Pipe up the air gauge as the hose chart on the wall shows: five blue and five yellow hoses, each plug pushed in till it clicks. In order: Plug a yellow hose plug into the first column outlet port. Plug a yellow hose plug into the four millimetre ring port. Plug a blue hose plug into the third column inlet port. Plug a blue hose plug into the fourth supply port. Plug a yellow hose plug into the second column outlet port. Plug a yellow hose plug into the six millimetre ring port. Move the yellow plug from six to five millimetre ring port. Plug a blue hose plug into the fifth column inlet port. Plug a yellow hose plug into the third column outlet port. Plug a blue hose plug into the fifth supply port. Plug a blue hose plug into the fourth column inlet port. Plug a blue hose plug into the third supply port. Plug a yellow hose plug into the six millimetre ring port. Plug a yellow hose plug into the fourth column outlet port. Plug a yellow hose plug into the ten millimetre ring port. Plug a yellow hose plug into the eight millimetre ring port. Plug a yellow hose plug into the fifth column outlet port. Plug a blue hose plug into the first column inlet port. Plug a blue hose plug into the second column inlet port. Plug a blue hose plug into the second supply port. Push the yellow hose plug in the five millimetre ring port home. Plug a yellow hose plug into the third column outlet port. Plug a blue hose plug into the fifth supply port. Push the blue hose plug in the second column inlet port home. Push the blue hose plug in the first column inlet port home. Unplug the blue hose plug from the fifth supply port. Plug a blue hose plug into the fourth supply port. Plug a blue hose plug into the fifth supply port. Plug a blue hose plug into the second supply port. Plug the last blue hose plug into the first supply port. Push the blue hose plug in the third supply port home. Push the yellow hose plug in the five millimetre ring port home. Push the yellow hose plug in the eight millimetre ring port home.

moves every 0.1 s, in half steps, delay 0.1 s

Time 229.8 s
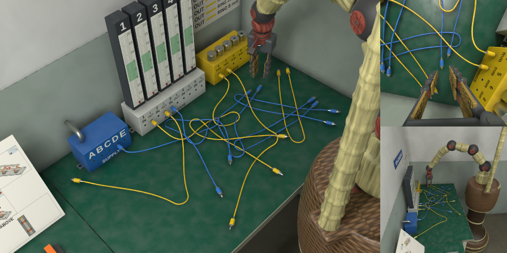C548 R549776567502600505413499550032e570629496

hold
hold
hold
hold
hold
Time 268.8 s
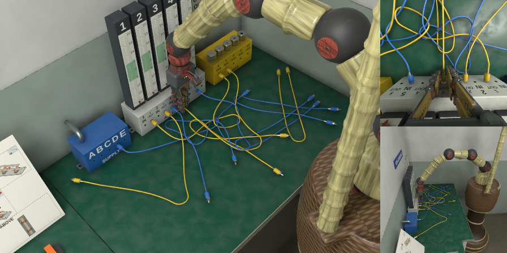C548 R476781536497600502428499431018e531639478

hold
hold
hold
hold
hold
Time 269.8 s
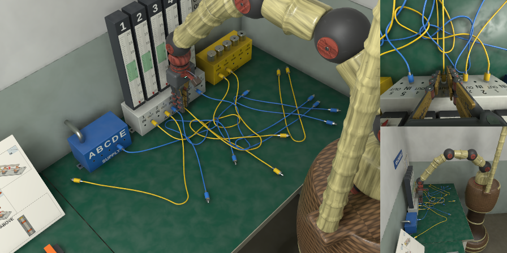C548 R476781536497600502428499431018e531639478

hold
hold
hold
hold
hold
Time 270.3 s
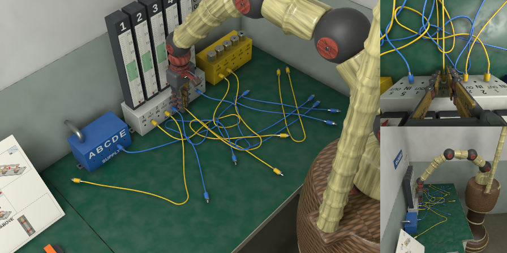C548 R476781536497600502428499431018e531639478

hold
hold
hold
hold
hold
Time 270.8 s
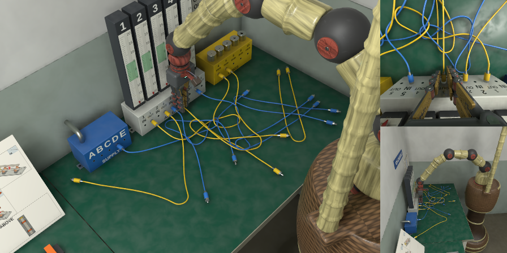C548 R476781536497600502428499431018e531639478

hold
hold
hold
hold
hold
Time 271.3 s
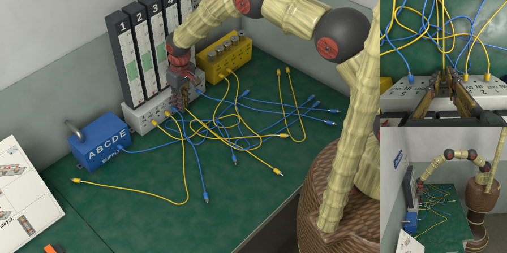C548 R476781536497600502428499431018e531639478

hold
hold
hold
hold
hold
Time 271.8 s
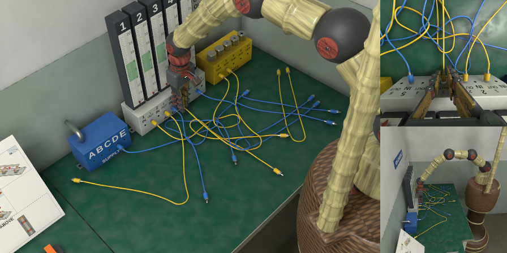C548 R476781536497600502428499431018e531639478

hold
hold
hold
hold
hold
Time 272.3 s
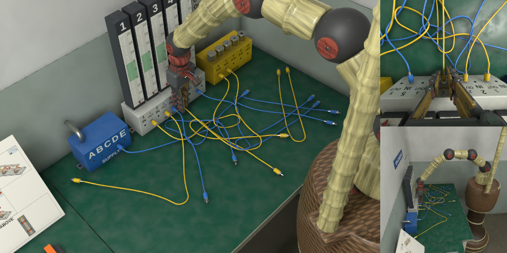C548 R476781536497600502428499431018e531639478

hold
hold
hold
hold
hold
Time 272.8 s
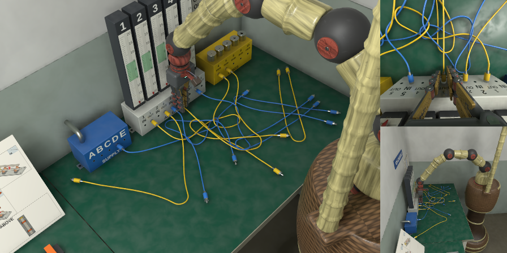C548 R476781536497600502428499431018e531639478

hold
hold
hold
hold
hold
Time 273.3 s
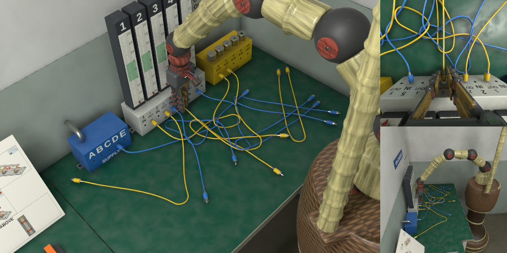C548 R476781536497600502428499431018e531639478

hold
hold
hold
hold
hold
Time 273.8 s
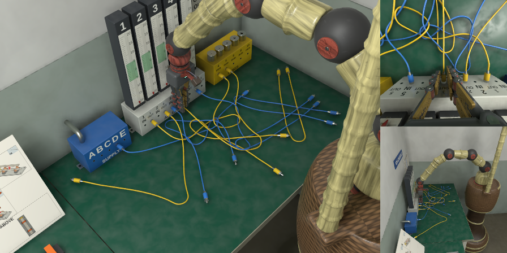C548 R476781536497600502428499431018e531639478

hold
hold
hold
hold
hold
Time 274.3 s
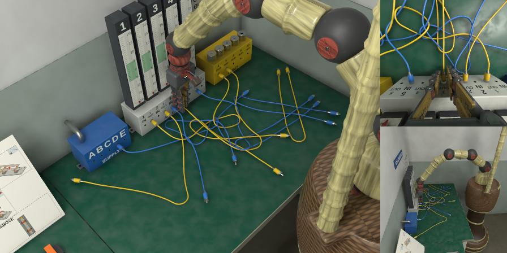C548 R476781536497600502428499431018e531639478

hold
hold
hold
hold
hold
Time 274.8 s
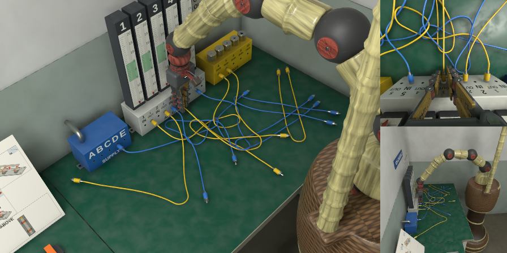C548 R476781536497600502428499431018e531639478

hold
hold
hold
hold
hold
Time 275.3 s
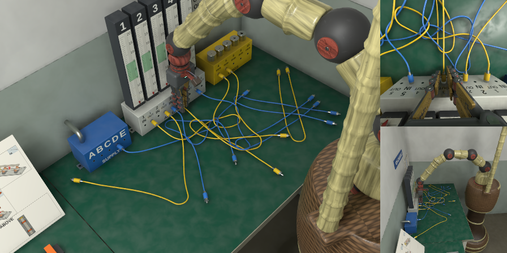C548 R476781536497600502428499431018e531639478

R506470499
R512444502500502500514
R523430509502510500500
R540440513500520500500
R558456522500536500500
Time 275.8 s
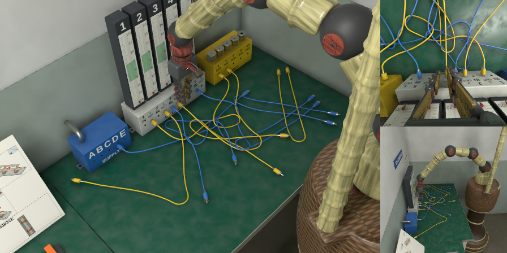C548 R479771537497600503424500435018e534632477

R573474528500550500500
R579488529500558500500
R577492530500562500500
R574496526500564500500
R572494526500564500500
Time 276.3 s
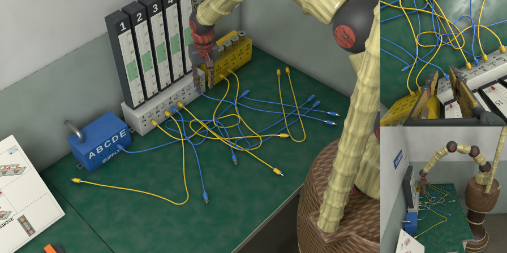C548 R498766545498600505402499479032e544624479

R572496526500564500500
R573496528500564500500
R572496526500564498500
R575498528502562498500
R577500530502560500500
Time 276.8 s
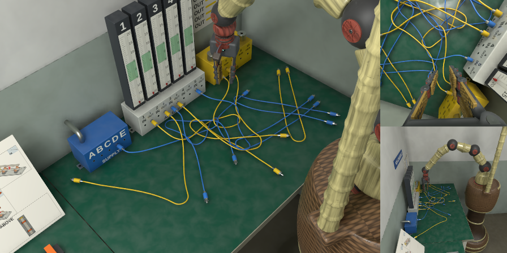C548 R518766552502600504408500539032e553622484

R579506527500556500500
R570514524500546500500
R557526520502534500500
R536536511502518498500
R517538504500506498500
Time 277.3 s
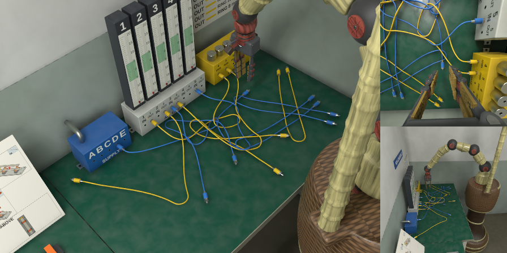C548 R535771559503600504432500574032e562624489

R504524499
hold
hold
hold
R504496499
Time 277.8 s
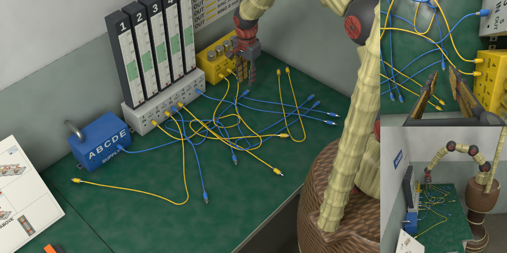C548 R536776559504600503433500574032e562628491

hold
hold
R502498500
hold
R504496499
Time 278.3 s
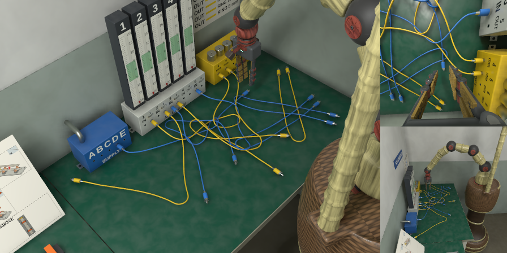C548 R536776559504600504433500574032e562629492

hold
hold
hold
hold
hold
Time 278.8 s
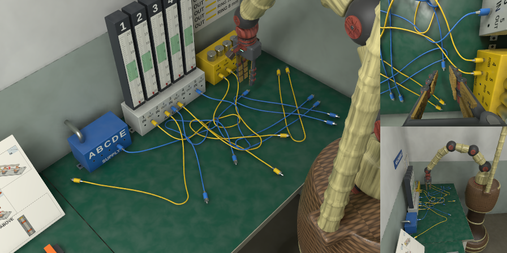C548 R536776559504600504433500574032e562629492

hold
hold
hold
hold
hold
